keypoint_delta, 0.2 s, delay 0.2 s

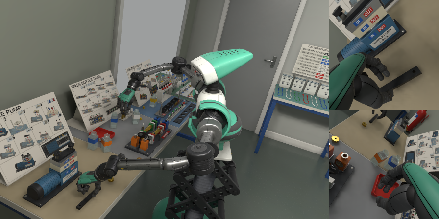R -109 721 1441, -1 100 1, -44 1 -90, 14, tips 15 33 124, 24 61 125, 7 61 125, -10 40 66, -21 40 59. L -180 847 896, 0 100 0, 92 0 -39, 28, tips 15 -26 124, 24 -68 125, 6 -68 125, -10 -40 66, -21 -39 60. Base. Camera 882, 7 42 91, 99 -17 0

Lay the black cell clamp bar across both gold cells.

R500500500502500504498500496t500500500i500499500m500500500l500500500 L501510503502501496494501501t500500500i500499500m500500500r500500500l500500500 B500500500
